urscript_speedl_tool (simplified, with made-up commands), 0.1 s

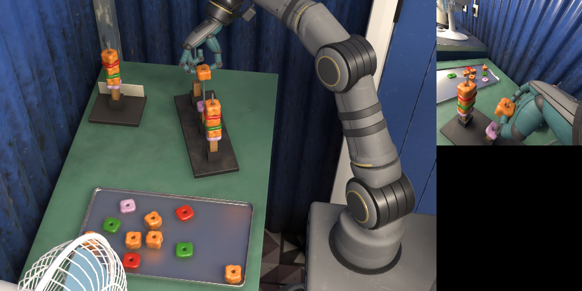R -34 855 992, 12 91 -39, -96 1 -27, 14, tips 14 21 91, 14 56 92, 6 38 53. Base. Camera 1814, 0 74 68, 100 0 0

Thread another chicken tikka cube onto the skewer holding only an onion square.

speedl(in_tool([-0.069, 0.001, 0.155, 0.00, 0.00, 0.00]), a=5)
rq_move(255)
set_thumb([0.000, 0.000, 0.000])
set_index([0.000, 0.000, 0.000])
set_middle([0.000, 0.000, 0.000])
set_base([0.000, 0.000, 0.00])
